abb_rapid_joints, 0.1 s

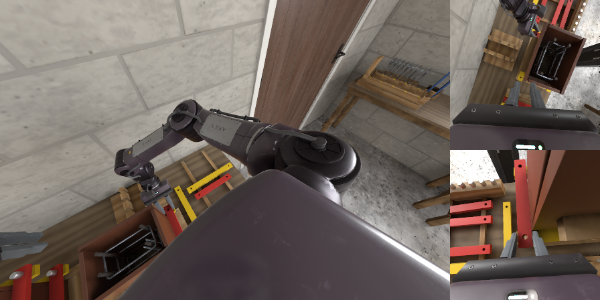R joints 77 6 -119 57 -70 35 -23, 416 -42 130, -52 14 -84, 26 96 0, 31. L joints 125 53 -120 112 -68 27 60, 460 192 408, 0 -26 -97, -100 -1 0, 21. Torso joints 841. Base. Camera 104 -55 811, 38 -46 -80, -77 -64 0
T_ROB_R: MoveAbsJ [77.1,5.6,-119.2,56.6,-69.5,35.3,-23.2], vmax, fine, tool0;
T_ROB_R: g_MoveTo 31.4;
T_ROB_L: MoveAbsJ [125.2,53.3,-119.9,111.5,-68.4,26.5,59.6], vmax, fine, tool0;
T_ROB_L: g_MoveTo 20.9;
Set_torso [840.7];
Set_base [0.0,0.0,0.0];

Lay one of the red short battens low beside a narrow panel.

T_ROB_R: MoveAbsJ [77.1,5.6,-119.2,56.5,-69.6,35.5,-23.3], vmax, fine, tool0;
T_ROB_R: g_MoveTo 39.5;
Set_base [-0.1,-0.1,0.0];
